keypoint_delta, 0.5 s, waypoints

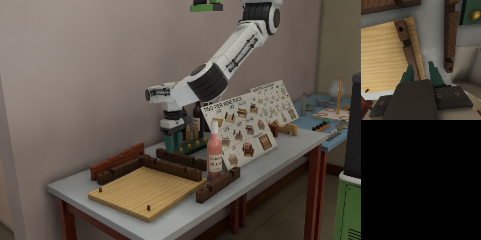R -41 504 1371, -1 100 0, 60 0 80, 41. Base. Camera 619, -1 27 96, 100 3 0

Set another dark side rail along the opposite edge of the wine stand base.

R522531594500500500502499499 B500500500
